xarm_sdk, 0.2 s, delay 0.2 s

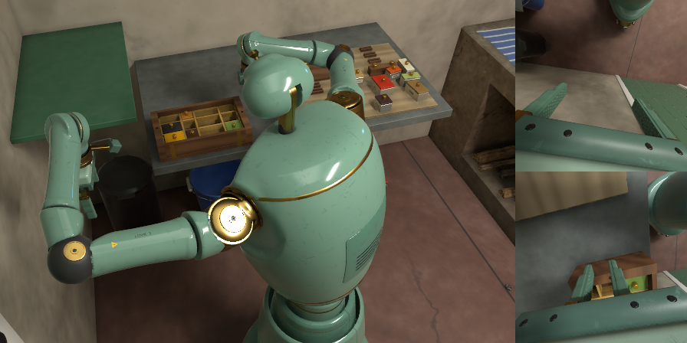R 489 -302 108, 1 0 -100, -81 59 -1, 27. L 455 348 228, 0 0 -100, -76 65 0, 110. Base. Camera -369 694 1124, 45 -53 -72, -77 -63 -2
right.set_servo_cartesian([489.1, -302.1, 108.2, -179.5, 0.5, -126.3])
right.set_gripper_position(207)
left.set_servo_cartesian([454.6, 348.2, 228.4, 179.8, 0.0, -130.2])
left.set_gripper_position(850)
base.move(0.0, 0.0, 0.0)

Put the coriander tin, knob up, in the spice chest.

right.set_servo_cartesian([452.7, -399.9, 108.3, -179.7, -0.1, -127.0])
left.set_servo_cartesian([454.6, 348.3, 228.3, 179.8, 0.0, -130.2])
base.move(-0.1, 0.1, 0.0)
